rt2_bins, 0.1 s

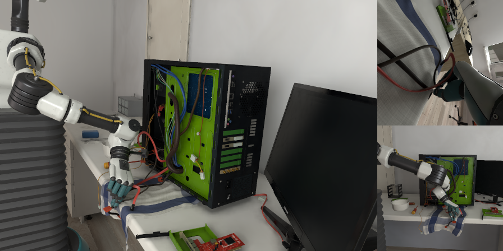R 235 -607 743, -39 -6 -92, 7 -100 4, 0, tips 15 37 126, 17 51 125, 6 44 64, -9 41 57, -22 41 52. Camera -17 -1414 1188, 52 83 -21, 85 -52 6

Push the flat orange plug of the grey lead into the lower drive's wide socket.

0 126 127 128 128 130 128 255 128 128 128 128 128 128 128 129 127 127 129 127 128 128 128
